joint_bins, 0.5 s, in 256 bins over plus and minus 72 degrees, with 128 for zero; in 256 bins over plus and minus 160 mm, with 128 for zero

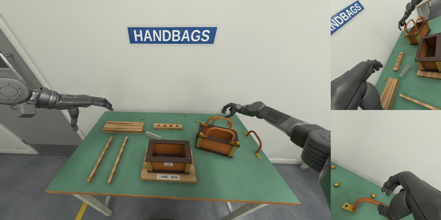R joints 84 42 -102 40 136 -27 -27, 709 -388 910, 23 27 -93, 97 3 25, 28, tips 15 25 124, 24 68 125, 6 68 125, -10 40 66, -22 39 60. L joints 123 84 -106 114 112 -57 -17, 418 309 1102, 12 -13 -98, -70 70 -17, 96, tips 16 25 115, 21 -120 115, 4 -120 117, -13 -121 113, -28 -116 93. Torso joints 304. Base. Camera 95 4 1409, 79 4 -61, 4 -100 0

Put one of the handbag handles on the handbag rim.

122 125 134 123 129 128 122 73 128 128 128 128 128 128 128 128 128 128 128 128 128 128 128 128 128 128 128 128 128 128 255 128 128 128 128 128 128 128 128 128 128 128 128 128 128 128 128 128 128 128
